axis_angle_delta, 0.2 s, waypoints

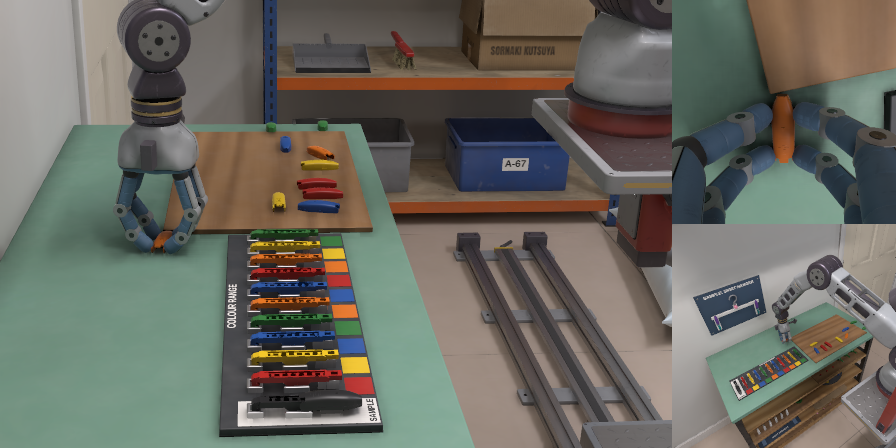R 906 158 15, 0 0 -100, -98 19 0, 14, tips 18 -16 146, 18 15 146, -18 14 146, -18 -15 146. Base. Camera 797 1325 511, -8 -92 -38, -100 8 2

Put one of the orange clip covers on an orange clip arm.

position: 0.0 0.0 0.8; gripper: 0.0; thumb: 0.0 0.5 -0.1; index: 0.0 -0.6 -0.2; middle: 0.0 -0.6 -0.2; ring: 0.0 0.5 -0.1
base: 0.0 0.0 0.0
